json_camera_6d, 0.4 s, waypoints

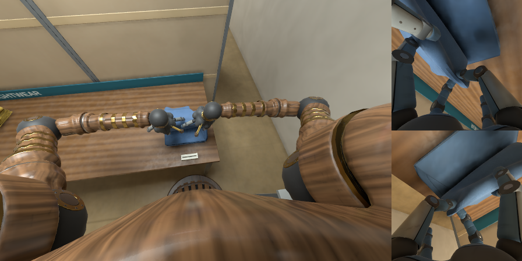R 25 -64 856, -18 8 98, -32 -95 2, 3, tips 0 -13 175, 116 0 177, -1 10 174, -122 0 175. L -189 -36 842, -11 6 99, 32 95 -2, 4, tips 0 12 175, 115 0 177, 0 -12 175, -115 0 177. Base. Camera 870, 0 -45 -89
{"right": {"position": [0.025, -0.064, 0.856], "rotation": [-0.929, 0.315, -0.195, -0.324, -0.946, 0.017], "gripper": 0.003, "thumb": [0.000, -0.013, 0.175], "index": [0.116, 0.000, 0.177], "middle": [-0.001, 0.010, 0.174], "ring": [-0.122, 0.000, 0.175]}, "left": {"position": [-0.189, -0.036, 0.842], "rotation": [0.940, -0.319, 0.122, 0.324, 0.946, -0.020], "gripper": 0.004, "thumb": [0.000, 0.012, 0.175], "index": [0.115, 0.000, 0.177], "middle": [0.000, -0.012, 0.175], "ring": [-0.115, 0.000, 0.177]}, "base": [0.000, 0.000, 0.000]}

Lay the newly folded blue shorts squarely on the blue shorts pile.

{"right": {"position": [0.031, -0.007, 0.871], "rotation": [-0.929, 0.322, -0.182, -0.324, -0.946, -0.021], "gripper": 0.000, "thumb": [0.000, 0.006, 0.162], "index": [0.116, 0.000, 0.176], "middle": [0.000, -0.019, 0.151], "ring": [-0.122, 0.000, 0.175]}, "left": {"position": [-0.183, 0.019, 0.856], "rotation": [0.940, -0.321, 0.117, 0.320, 0.947, 0.020], "gripper": 0.000, "thumb": [0.000, -0.009, 0.161], "index": [0.115, 0.000, 0.177], "middle": [0.000, 0.019, 0.151], "ring": [-0.115, 0.000, 0.177]}, "base": [0.000, 0.000, 0.000]}
